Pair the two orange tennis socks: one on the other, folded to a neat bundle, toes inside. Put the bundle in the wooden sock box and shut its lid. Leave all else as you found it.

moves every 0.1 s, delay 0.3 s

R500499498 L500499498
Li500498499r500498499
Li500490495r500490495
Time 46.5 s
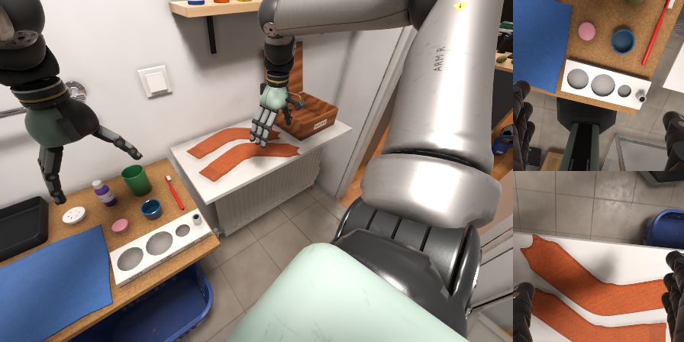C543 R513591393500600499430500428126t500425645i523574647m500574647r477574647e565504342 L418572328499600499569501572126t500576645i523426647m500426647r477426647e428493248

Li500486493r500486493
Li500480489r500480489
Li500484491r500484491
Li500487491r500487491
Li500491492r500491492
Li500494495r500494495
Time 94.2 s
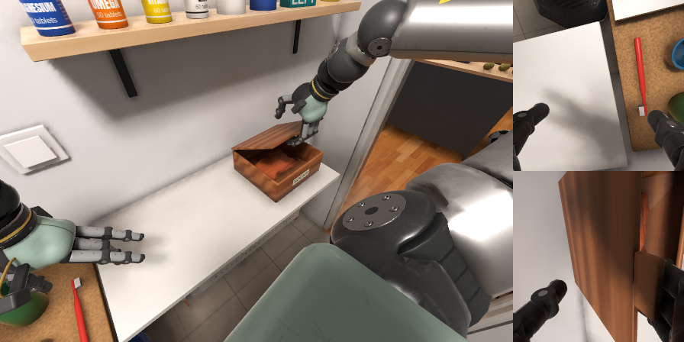C543 R524583380467588536558548435068t500457645i523542647m500542646r477542646e604507306 L419597288503600501408504461099t500560645i523397629m500442647r477398629e389503221

R509526490499500498500t500497500i500502500m500502500r500503500
R506521493499500499500t500492500i500507500m500507500r500507500
R503518495r500507500
R501512497
R501505498
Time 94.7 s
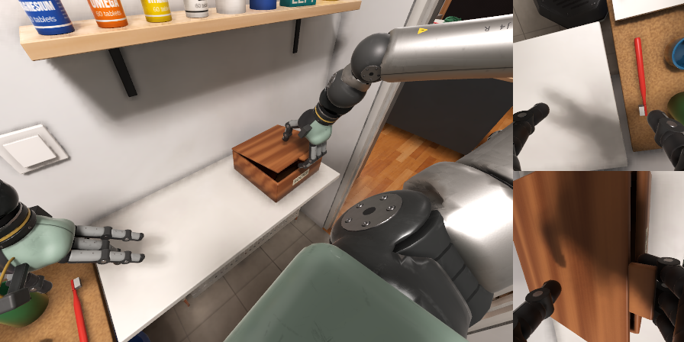C543 R530598376473591530561541432080t500451645i523549647m500549647r477549646e605509308 L419597288503600501408504461099t500560645i523397629m500442647r477398629e389502221

R500502498
R500502498
R500502499
R500502499
R500502499
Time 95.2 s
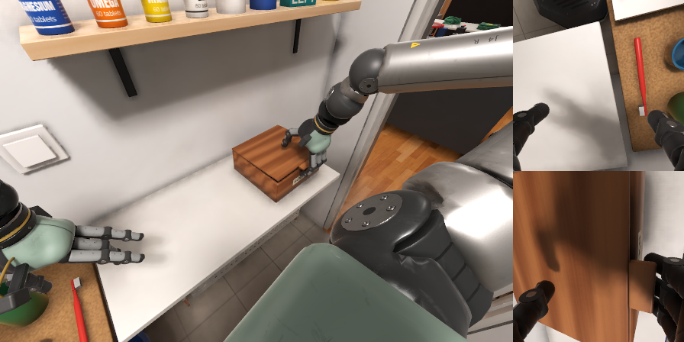C543 R530602375473591530561540432089t500446645i523553647m500553646r477553646e605510309 L419597288503600501408504461099t500560645i523397629m500442647r477398629e389502220

R500503499
R500504499
R501504498
R507500492
R512493486i500501500m500501500
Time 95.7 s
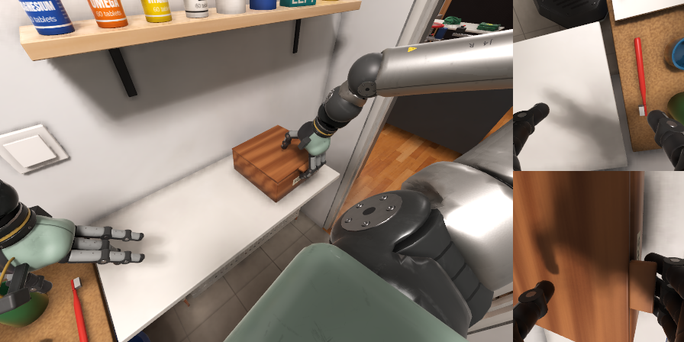C543 R530605375473591530561540432090t500445645i523553647m500553646r477553646e605511310 L419597288503600501408504461099t500560645i523397629m500442647r477398629e389502221

R510479486499500499500t500496500i500504500m500504500r500504500
R506465490498500498500t500495500i500505500m500505500r500505500
R503460494497500497500e500494491
R502461497497500497500r500502500e501499496
R501468498e499497497
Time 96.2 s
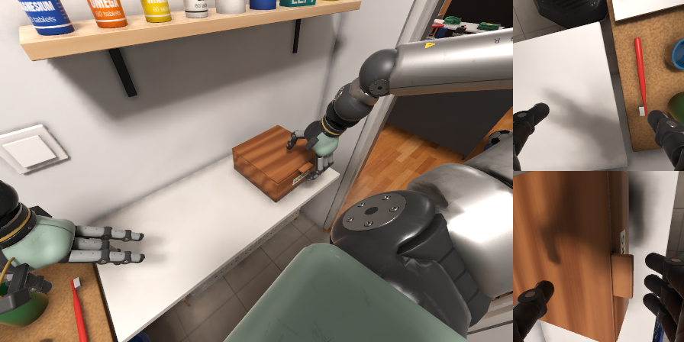C543 R534597371474592529562539431095t500443645i523556647m500556646r477556647e606506302 L419597288503600501408504461099t500560645i523397629m500442647r477398629e389502221

R501478498498500499500e499499501
R501487498e500502503
R500496498
hold
hold
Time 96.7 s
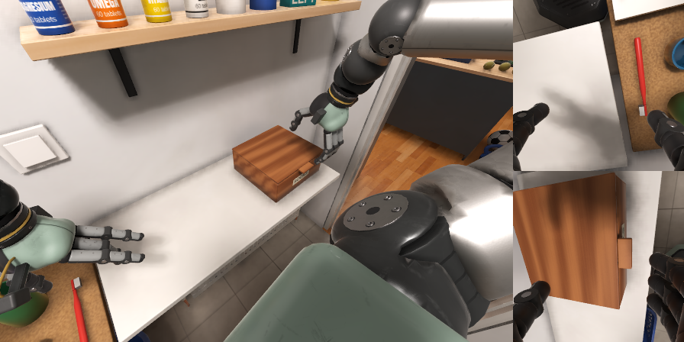C543 R535583370477594525563534430099t500441645i523558647m500558646r477558646e606506300 L419597288503600501408504461099t500560645i523397629m500442647r477398629e389502221

hold
hold
hold
hold
hold
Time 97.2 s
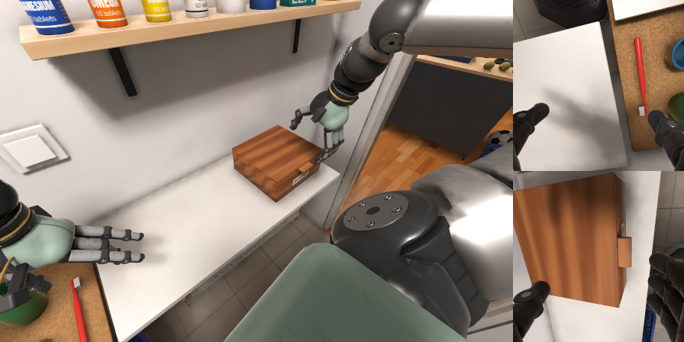C543 R535583370477594525563534430099t500441645i523558647m500558646r477558646e606506300 L419597288503600501408504461099t500560645i523397629m500442647r477398629e389502220

hold
hold
hold
hold
hold
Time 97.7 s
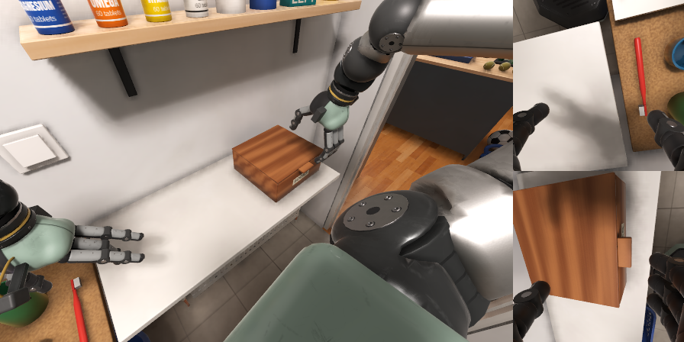C543 R535583370477594525563534430099t500441645i523558647m500558646r477558646e606506300 L419597288503600501408504461099t500560645i523397629m500442647r477398629e389502220

done
